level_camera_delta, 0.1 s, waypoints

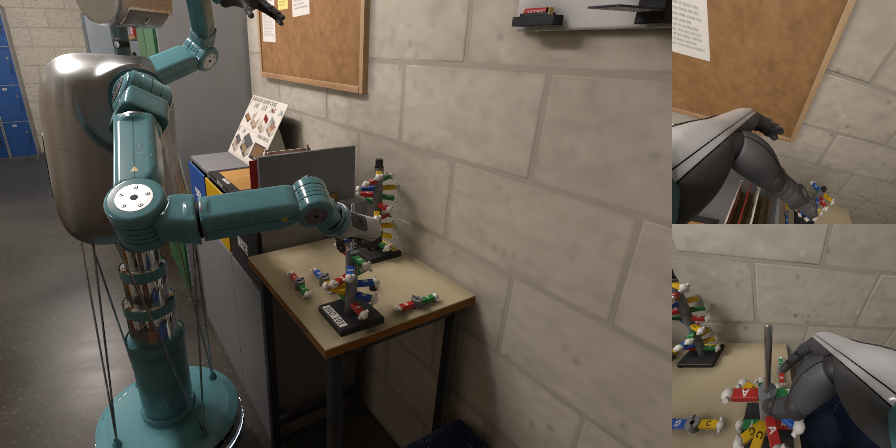R 49 405 845, -6 82 57, 99 1 11, 30, tips 15 15 124, 15 76 126, 6 44 67. L -197 -72 1353, 65 55 -53, -61 -4 -79, 96, tips 15 12 123, 21 -106 124, 4 -106 125. Base. Camera 595, 0 38 92, 100 0 0

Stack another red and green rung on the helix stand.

R515489494499508499504t500498500i500504500m500500506 L500499499500501500500 B500500500
